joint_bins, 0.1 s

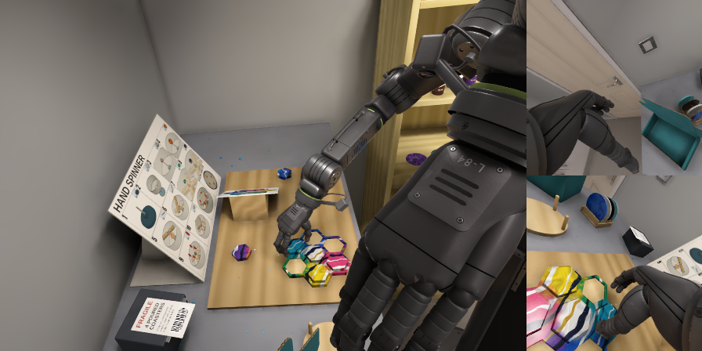R joints -31 45 4 105 33 -37 15, 355 -403 55, 0 0 -100, 100 -3 0, 57, tips 13 4 105, 20 74 105, 6 74 105, -8 34 53, -18 32 49. L joints 127 16 -111 88 91 -69 72, 567 5 520, 0 0 -100, -100 0 0, 81, tips 13 10 103, 18 -89 104, 3 -90 105, -11 -90 102, -24 -88 86. Torso joints 938. Base. Camera 708 84 749, -40 -68 -61, -82 57 -10

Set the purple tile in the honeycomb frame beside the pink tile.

143 136 118 113 145 132 117 179 128 128 128 128 128 128 128 128 128 128 128 129 128 128 129 128 128 128 128 128 128 128 255 128 128 128 128 128 128 128 128 128 128 128 128 128 128 128 128 128 128 128
